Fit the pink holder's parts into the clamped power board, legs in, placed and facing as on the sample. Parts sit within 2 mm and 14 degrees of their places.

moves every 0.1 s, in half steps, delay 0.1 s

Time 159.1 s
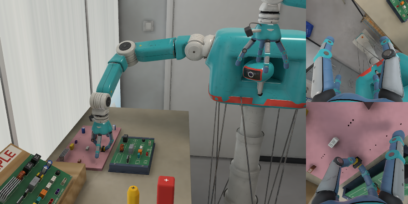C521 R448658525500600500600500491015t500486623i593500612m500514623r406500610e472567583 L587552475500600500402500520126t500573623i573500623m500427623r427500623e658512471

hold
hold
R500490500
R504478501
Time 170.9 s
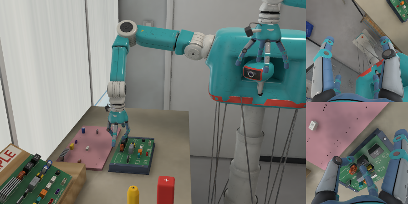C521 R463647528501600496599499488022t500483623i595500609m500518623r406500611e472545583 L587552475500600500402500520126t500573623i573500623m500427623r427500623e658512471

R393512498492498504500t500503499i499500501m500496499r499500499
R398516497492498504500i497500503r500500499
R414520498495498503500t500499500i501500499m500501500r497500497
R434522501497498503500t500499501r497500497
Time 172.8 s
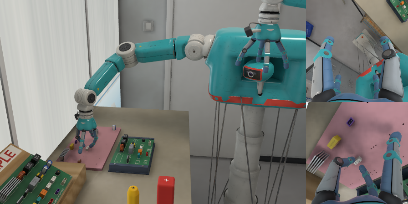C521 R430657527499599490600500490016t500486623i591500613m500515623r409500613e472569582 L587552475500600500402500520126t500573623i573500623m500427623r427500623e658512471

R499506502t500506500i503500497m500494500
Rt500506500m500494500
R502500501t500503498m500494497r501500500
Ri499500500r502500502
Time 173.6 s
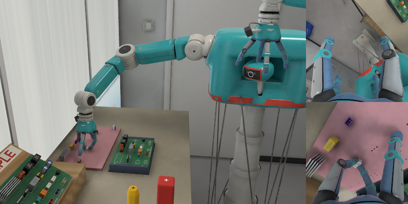C521 R430659527499599490600500490005t500491623i591500613m500510623r406500611e472571581 L587552475500600500402500520126t500573623i573500623m500427623r427500623e658512471

R500496500r502500501
R500488500
R504478501
R518466504i499500501r501500501
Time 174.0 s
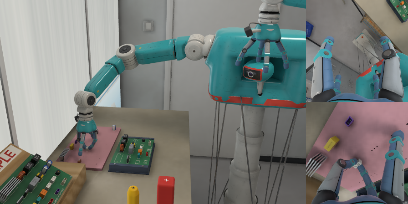C521 R430658527499599490600500490004t500492623i592500612m500510623r410500614e472570581 L587552475500600500402500520126t500573623i573500623m500427623r427500623e658512471

R534458505r501500501
R564456505
R590462507
R607468509500500500500e505406504
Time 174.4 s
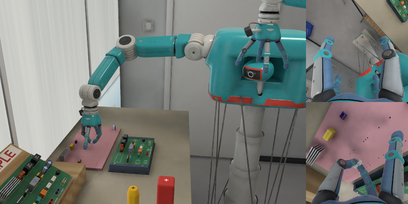C521 R438650528499599490600500490003t500492623i592500613m500509622r411500614e471558585 L587552475500600500402500520126t500573623i573500623m500427623r427500623e658512471

R611474508e507404479
R607482507e510394434
R604488506
R603494507501502498500e516434423
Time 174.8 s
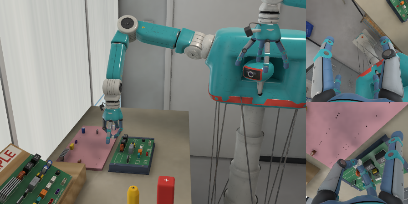C521 R461645529498599489600501490002t500493622i592500613m500508622r411500615e473536579 L587552476500600500402500520126t500573623i573500623m500427623r427500623e658512471

R608500511e503490484
R594506511e486552565
R563512507e482596602
R547516503m500499500e491606590
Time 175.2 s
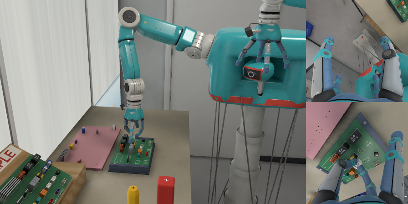C521 R481645530499599490600500490002t500493622i592500613m500508622r411500615e474532575 L587552475500600500402500520126t500573623i573500623m500427623r427500623e658512471

R529522501
R513524500
R503516499t500501499
Rm500498499
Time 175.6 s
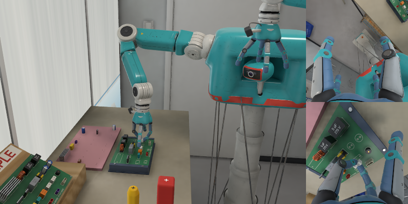C521 R490650531499599490599500490002t500493622i592500613m500508622r411500615e472550588 L587552476500600500402500520126t500573623i573500623m500427623r427500623e658512471

hold
hold
Rt500502499
hold
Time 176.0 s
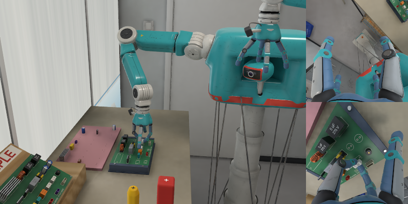C521 R490652531499599490599500489004t500492622i592500613m500509623r411500615e472552589 L587552475500600500402500520126t500573623i573500623m500427623r427500623e658512471

hold
R501502503499500502500
R500506500
R500504500
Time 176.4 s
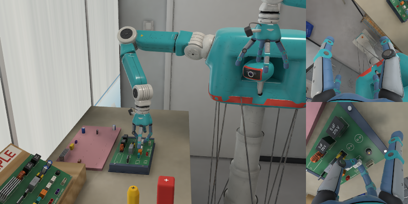C521 R490652531498599490599501490006t500491623i592500613m500511623r411500615e473553589 L587552475500600500402500520126t500573623i573500623m500427623r427500623e658512471

R499502502501500503500
R501504503
R502506501500500500500
hold
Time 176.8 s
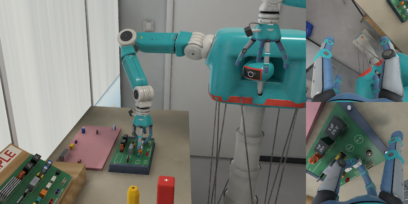C521 R490653531497599490599502490006t500491623i592500613m500511623r411500615e473555590 L587552475500600500402500520126t500573623i573500623m500427623r427500623e658512471

hold
R499498502
hold
hold
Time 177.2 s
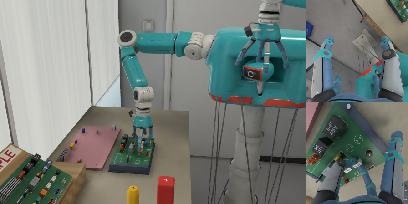C521 R490654531497599490599502490006t500491623i592500613m500511623r411500615e473556590 L587552475500600500402500520126t500573623i573500623m500427623r427500623e658512471

hold
R500502500t500501500m500497499
R500504500501500498500t500501500m500499500
Rt500499500m500502500
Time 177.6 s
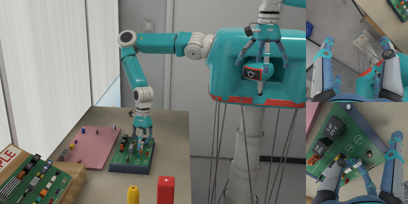C521 R490654531497599490599502490007t500491623i592500613m500511624r411500615e473557590 L587552475500600500402500520126t500573623i573500623m500427623r427500623e658512471

Rt500497500m500503500
hold
hold
Rt500498500i501500499m500501500r498500498
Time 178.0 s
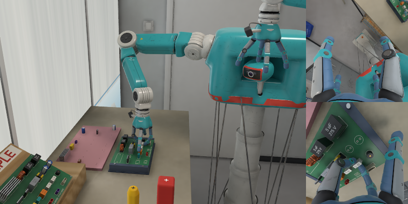C521 R490655531498600490599501490012t500488623i592500613m500513624r411500615e473557590 L587552475500600500402500520126t500573623i573500623m500427623r427500623e658512471

hold
R499496502
R499482502
R499468502i504500497r497500498
